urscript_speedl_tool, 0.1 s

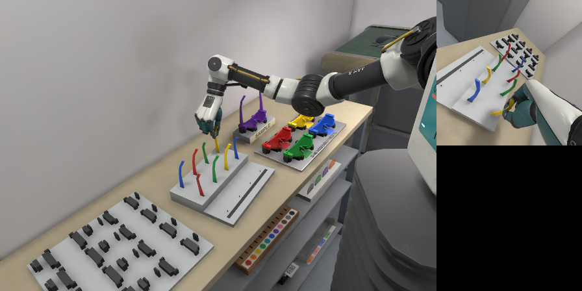R -62 576 911, 4 100 5, -56 7 -83, 0, tips 15 38 124, 17 52 126, 6 44 73, -10 40 65, -21 39 58. Base. Camera 697, -5 56 82, 100 9 0

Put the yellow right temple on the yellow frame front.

speedl(in_tool([-0.004, -0.013, -0.138, 0.00, 0.00, 0.00]), a=5)
rq_move(255)
set_thumb([0.000, 0.000, 0.000])
set_index([0.000, 0.000, 0.000])
set_middle([0.000, 0.001, -0.017])
set_ring([0.000, 0.005, -0.017])
set_little([0.000, 0.000, 0.000])
set_base([0.000, 0.000, 0.00])
